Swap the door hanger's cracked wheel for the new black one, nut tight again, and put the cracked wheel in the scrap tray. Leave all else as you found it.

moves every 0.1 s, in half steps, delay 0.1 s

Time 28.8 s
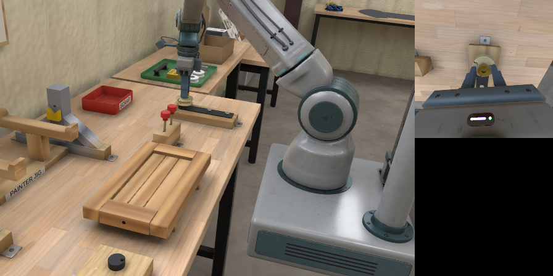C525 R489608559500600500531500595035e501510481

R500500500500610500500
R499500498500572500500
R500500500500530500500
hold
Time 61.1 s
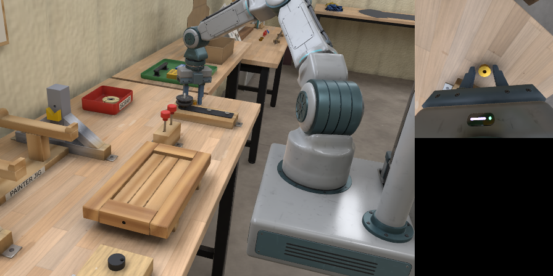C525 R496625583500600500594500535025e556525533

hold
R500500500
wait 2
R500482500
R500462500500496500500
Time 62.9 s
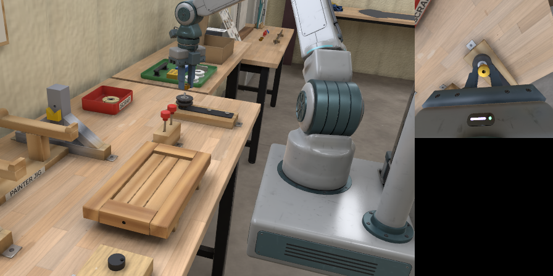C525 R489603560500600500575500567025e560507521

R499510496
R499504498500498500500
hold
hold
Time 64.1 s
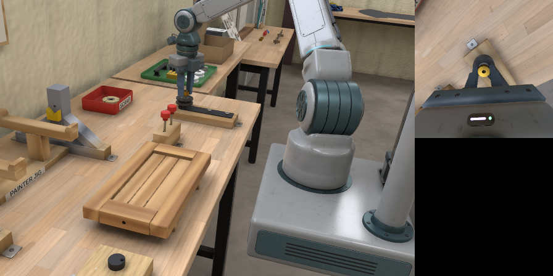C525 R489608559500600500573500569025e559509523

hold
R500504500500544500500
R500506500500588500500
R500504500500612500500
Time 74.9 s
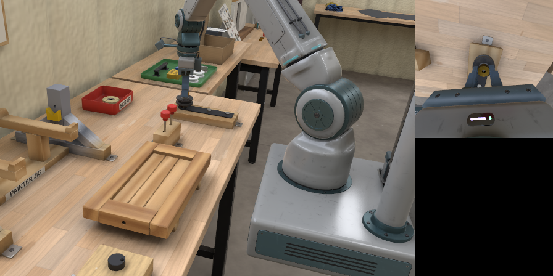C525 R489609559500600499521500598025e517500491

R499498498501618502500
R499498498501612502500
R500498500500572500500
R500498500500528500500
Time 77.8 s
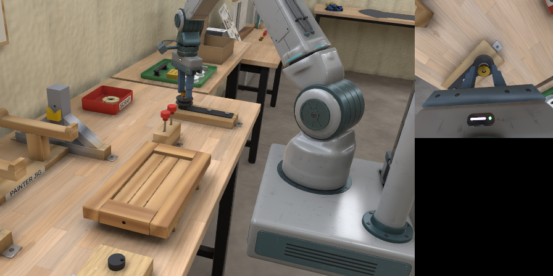C525 R489608559500600500427500568035e526498497

R500500500500382500500
R500500500500382500500
R500500500500382500500
R500500500500382500500
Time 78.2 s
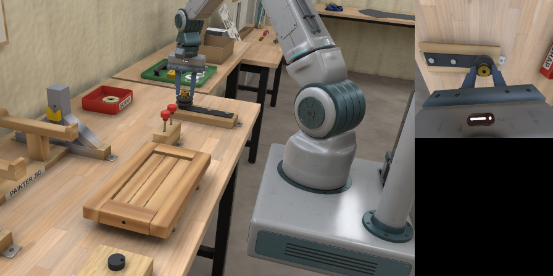C525 R489608559500600500402500481035e532498501

R500500500502380499500
R500500500500380497500
R500500500499382498500e533506526
R500502500499382498500
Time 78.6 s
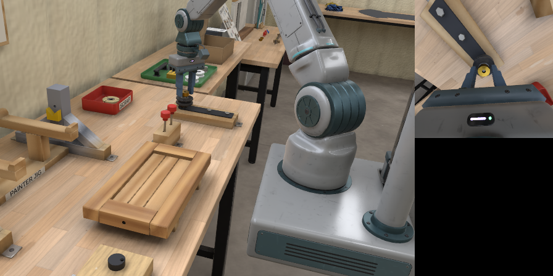C525 R489608559500600500449500414035e538498506

R502500499500382500500
R499500498500382500500
R500500500500382500500
R501500502500382500500
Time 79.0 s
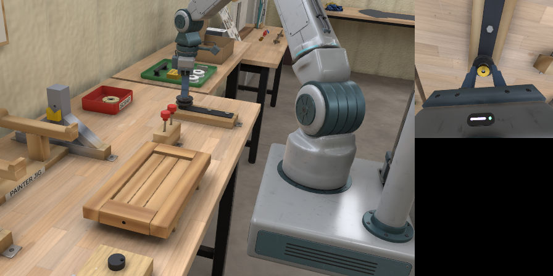C525 R489608559500600500520500402035e544500510

R502500499500382500500
R499500498500382500500e534516528
R500502500499382498500
R501502502499382498500
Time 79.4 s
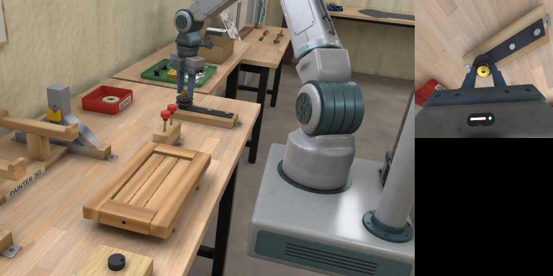C525 R489608559500600500586500449035e551503516

R500500500500382500500
R499500498500382500500
R500500500500382500500
R500500500500406500500
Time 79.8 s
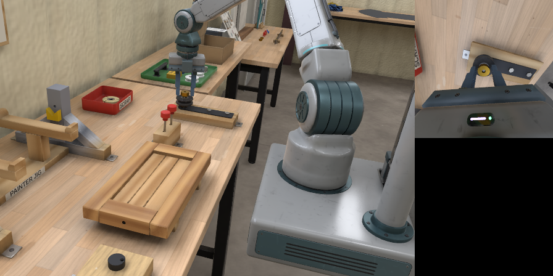C525 R489608559500600500592500539035e556507520

R500500500500452500500
R500500500500486500500
hold
R500500500500500500465
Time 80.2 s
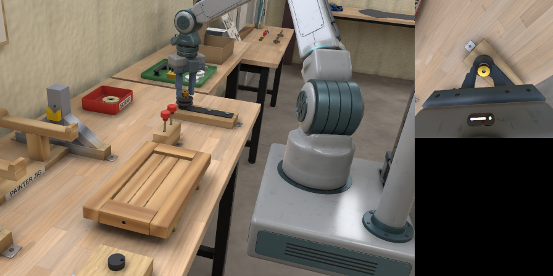C525 R489608559500600500581500559035e558508521

hold
hold
hold
R500500500500526500500e499500498
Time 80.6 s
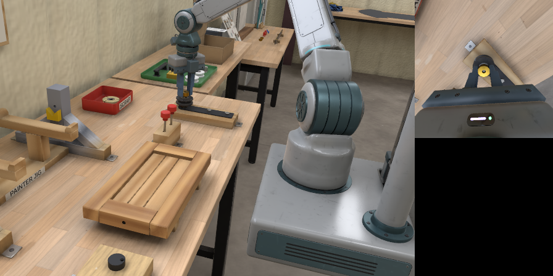C525 R489608559500600500581500559025e558508521

R500500500500570500500
R500500500500604500500
R500500500500618500500
R500500500501620502500
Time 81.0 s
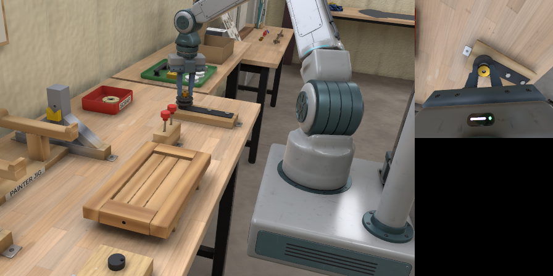C525 R489608559500600500599500511025e554505518

R500498500501618502500
R500498500501618502500
R502498499501618502500
R502498499501618502500
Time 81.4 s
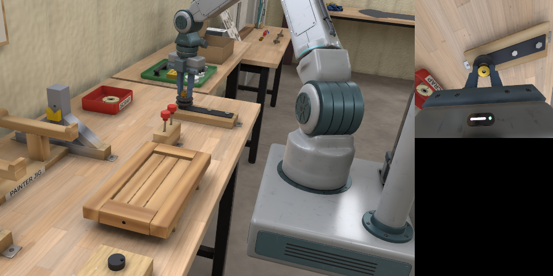C525 R489608559500600500567500426025e547501513

R502498499501618502500
R502498499500618500500e475490481
R502498499500620500500
R502498499500620500500
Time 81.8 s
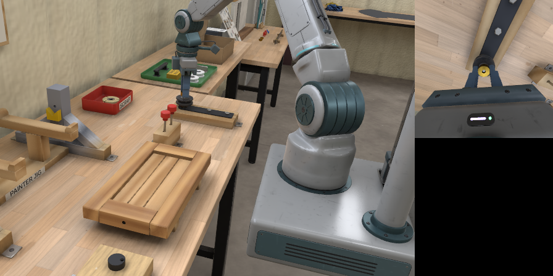C525 R489608559500600499500499400025e541499509

R502498499500618500500
R502498499500618500500
R502498499500618500500
R502498499501618502500
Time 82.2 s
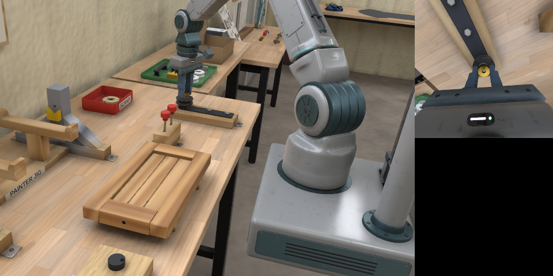C525 R489609559500600499426500433025e535498504

R502498499500618500500
R500498497500618500500
R500498497500618500500e476500480
R500498497500618500500
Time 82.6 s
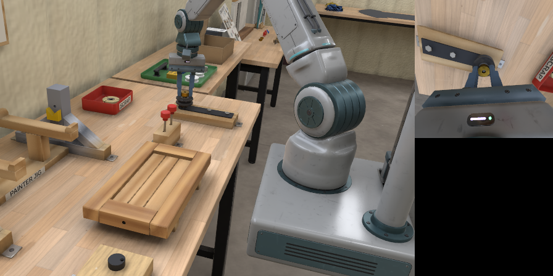C525 R489609559500600500401500510025e529498499

R500498497500620500500
R500498497500618500500
R499498498500618500500
R499498498500618500500
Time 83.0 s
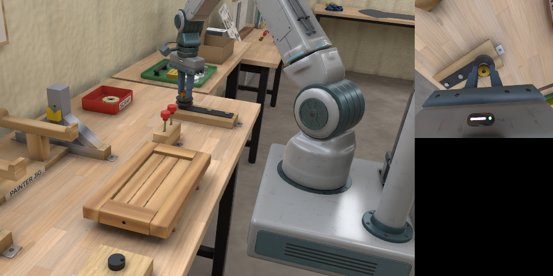C525 R489609559500600500441500581025e523499495

R499498498501618502500
R499498498501618502500
R500498500500618500500
R500498500500618500500
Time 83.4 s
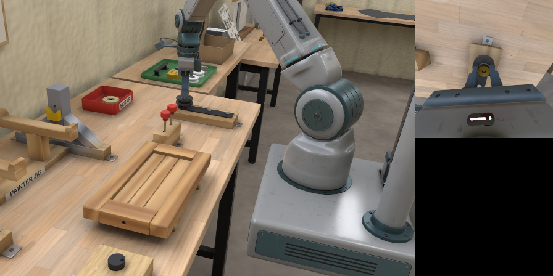C525 R489609559500600500531500595025e516501491

R500498500501618502500e475510481
R500498500501594502500
R500496500500550500500
hold
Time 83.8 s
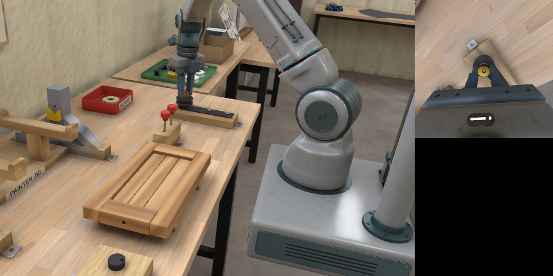C525 R489609559500600500580500560025e511503488

hold
hold
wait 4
R500494500500500500510
hold
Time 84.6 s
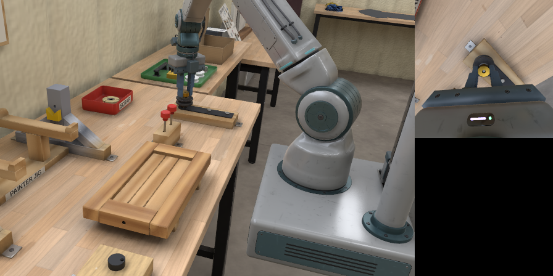C525 R489609559500600500581500558027e511503488

hold
hold
R500502500500476500500
R500502497500430500500
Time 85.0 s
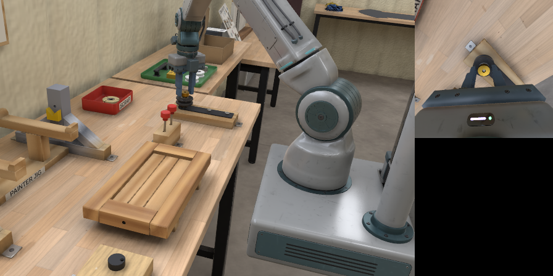C525 R489608559500600500578500562035e512502488

R502500499500396500500
R500500500500384500500
R500500500500382500500
R500500500500380500500
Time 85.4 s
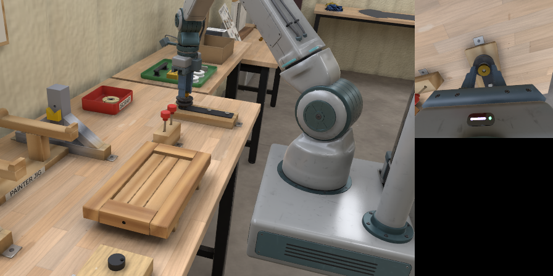C525 R489608559500600500512500599035e518500492

R500498500500380500500
R500500500500382500500
R500500500500382500500e534492525
R500500500500382500500
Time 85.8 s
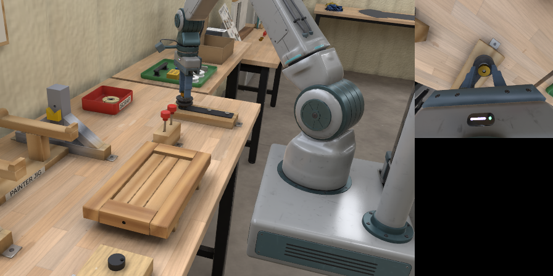C525 R489608559500600500442500582035e524498496

R500500500500382500500
R500500500500382500500
R500500500500382500500
R502500499500382500500
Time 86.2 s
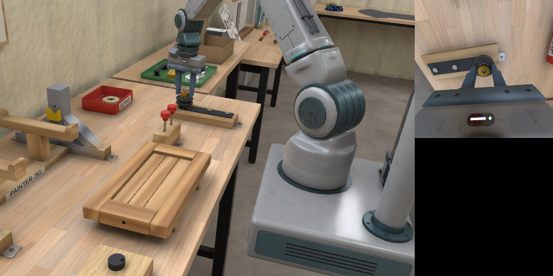C525 R489608559500600500401500512035e531498500

R500500500500382497500
R500500500500382497500
R500500500500382500500e534504525
R502500499500382500500
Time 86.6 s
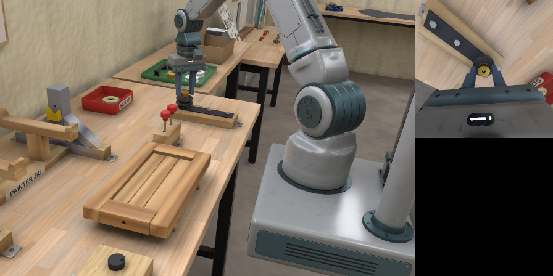C525 R489608559500600500425500434035e536498504

R502500499500382500500
R499500498499382498500
R498500501499382498500
R501500502500382500500
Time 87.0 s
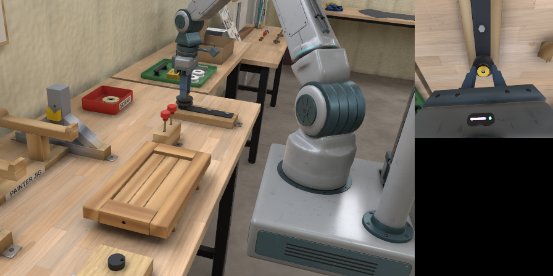C525 R489608559500600500498500400035e542499509

R500502500500382500500e536512526
R500502497500382500500
R500500500500382500500
R500500500500382500500
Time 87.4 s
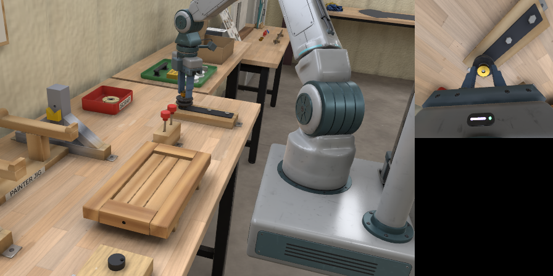C525 R489608559500600500573500432035e549502514

R500500500499382498500
R500500500499382498500
R500500500500382500500
R500500500500380500500
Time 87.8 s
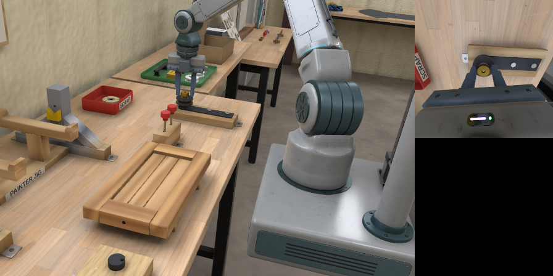C525 R489608559500600500600500509035e555505519

R500500500500406500500e528522522
R500500500500452500500
R500500500500486500500
R499500498
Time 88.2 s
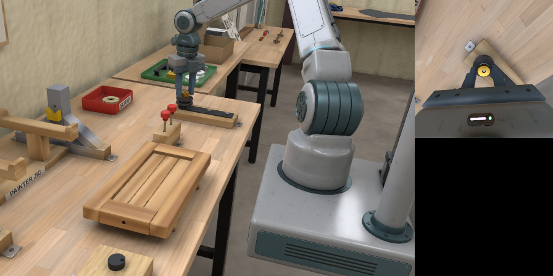C525 R489608559500600500581500558035e558508522

R499500498500500500465
hold
R500500500
hold
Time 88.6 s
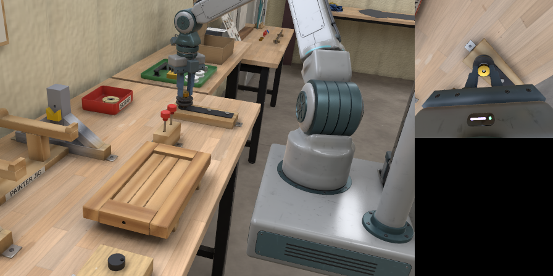C525 R489608559500600500581500559025e558508522

R500500500500526500500
R500500500500570500500
R500500500500604500500
R500500500501618502500
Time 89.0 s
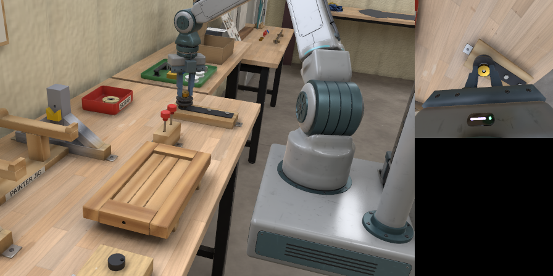C525 R489608559500600500598500521025e555506519

R500500500501620502500
R500500500501618502500
R500500500500618500500
R500500500500618500500
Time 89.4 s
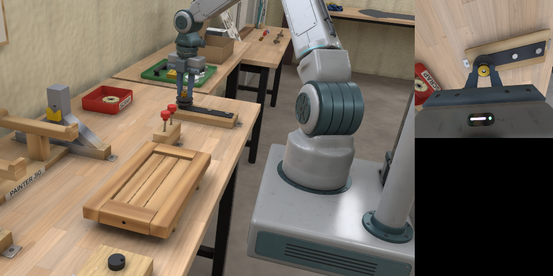C525 R489608559500600499574499433025e549502514

R502500499501618502500e475486478
R502498499501618502500
R502498499501618502500
R502498499500618500500
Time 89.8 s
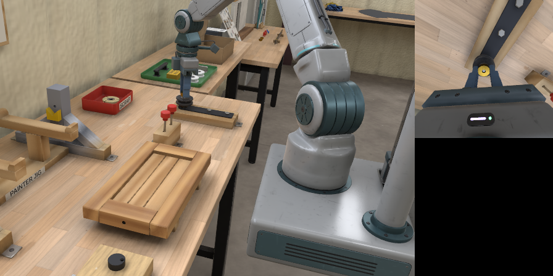C525 R489608559500600500511500401025e543500509

R502498499500618500500
R502498499500620500500
R502498499500620500500
R502498499500618500500
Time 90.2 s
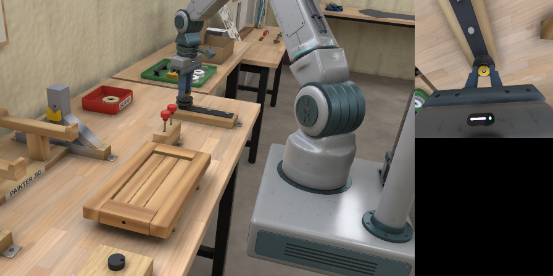C525 R489609559500600500433500426025e536498505

R502498499500618500500
R500498497500618500500e476496480
R500498497500618500500
R500498497500618500500
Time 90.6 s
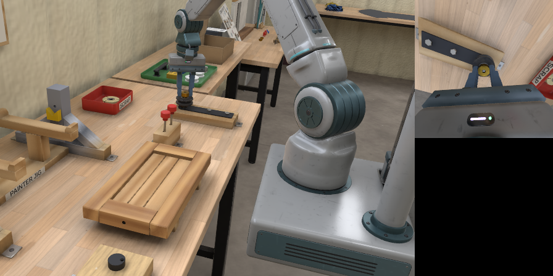C525 R489609559500600500401500511025e531498501

R500498497500618500500
R500498497500618500500
R500498497500618500500
R500498497500618500500
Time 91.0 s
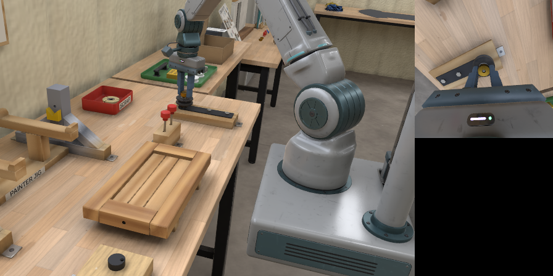C525 R489609559500600499441501581025e524499496

R499498498500618500500
R499498498501618502500
R499498498501618502500e475506481
R499498498500620500500
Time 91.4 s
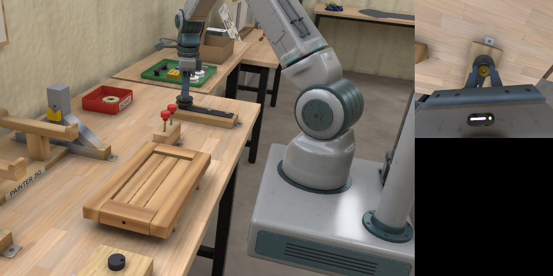C525 R489609559500600500510500599025e518500492

R499498498500620500500
R499498498500618500500
R500498500500592500500
R500498500500548500500
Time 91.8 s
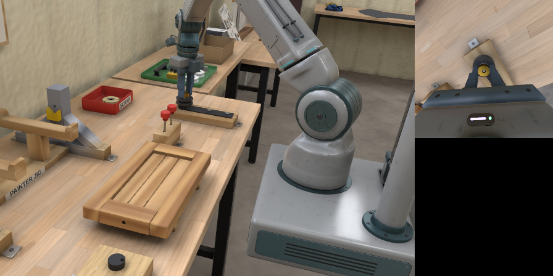C525 R489609559500600500577500563025e512503488

hold
hold
R500498500500500500500
hold
R500498500500500500510
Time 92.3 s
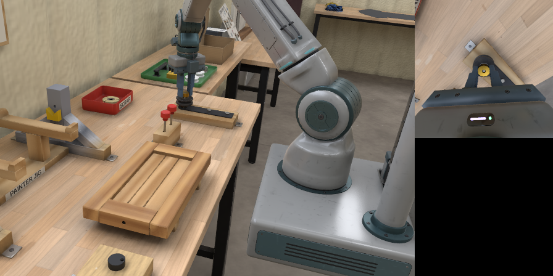C525 R489609559500600500581500558030e511503488

hold
hold
R500500500
R500500500500476500500
R500500500500430500500
